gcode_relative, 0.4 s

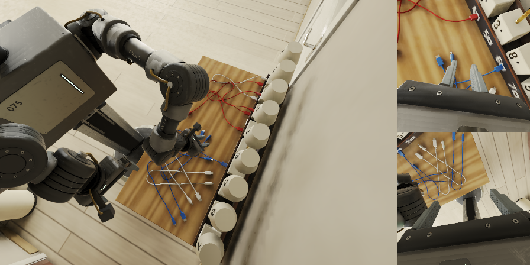R 456 -31 1210, 0 0 -100, 0 -100 0, 110. L 501 283 953, 21 58 -79, 94 -33 1, 30. Camera 668 110 1728, -26 23 -94, 74 67 -4

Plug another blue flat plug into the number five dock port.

T1 G91 G1 X0.0 Y-0.1 Z0.0
T2 G91 G1 X-30.1 Y7.1 Z-13.4 A-0.4 B0.1 C23.1 S29.8
